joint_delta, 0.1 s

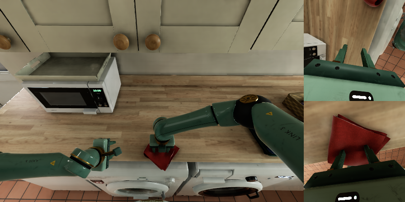R joints 73 11 -121 84 90 -65 102, 373 -45 938, 1 0 -100, 0 -100 0, 58. L joints 46 55 -96 128 27 -76 23, 346 182 1014, 56 -15 -81, -82 0 -57, 43. Torso joints 543. Base. Head 0 46. Camera 99 0 1583, 70 0 -72, 0 -100 0

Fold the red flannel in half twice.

R498501497508495500507501 L500500500500500499500500 B500500500
